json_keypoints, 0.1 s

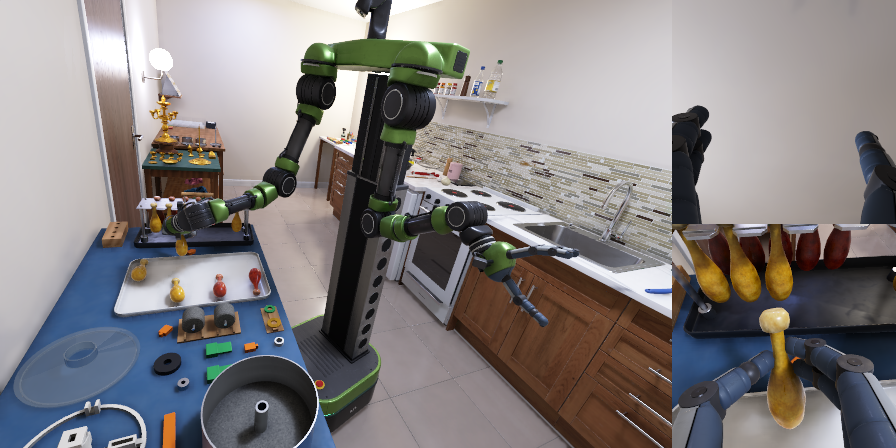R 573 -289 106, -28 -73 -63, -94 34 3, 10, tips 0 -16 144, 12 8 146, -12 14 146. L 192 731 376, 22 97 8, 2 7 -100, 126, tips 0 75 145, 12 -74 147, -12 -74 147. Base. Camera 864 795 652, -65 -66 -39, -75 65 15
{"right": {"points": [605.7, -201.5, 181.1, 586.5, -293.6, 105.2, 558.6, -283.7, 106.0], "thumb": [0.0, -15.8, 144.2], "index": [11.5, 7.9, 145.8], "middle": [-11.5, 13.8, 146.1]}, "left": {"points": [165.6, 614.4, 367.0, 193.0, 736.6, 303.4, 190.4, 725.7, 449.0], "thumb": [0.0, 75.2, 145.4], "index": [11.5, -74.1, 146.5], "middle": [-11.5, -74.1, 146.5]}, "base": [0.0, 0.0, 0.000]}

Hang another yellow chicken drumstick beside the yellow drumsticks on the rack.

{"right": {"points": [590.9, -199.9, 165.9, 561.5, -304.0, 112.9, 542.8, -297.0, 113.4], "thumb": [0.0, 5.3, 134.4], "index": [11.5, -8.8, 137.9], "middle": [-11.5, -3.8, 138.7]}, "left": {"points": [165.5, 614.4, 366.7, 193.0, 736.8, 303.4, 190.4, 725.5, 449.0]}}
